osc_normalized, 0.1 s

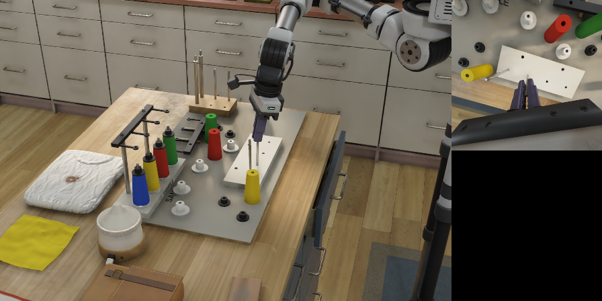R 604 220 115, 15 8 -99, 51 -86 0, 5. Base. Camera 234 1516 897, 28 -80 -52, -95 -33 -1

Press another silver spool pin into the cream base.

[-0.002, 0.000, -0.012, 0.000, 0.000, 0.000, 0.99, 0.000, 0.000, 0.000]
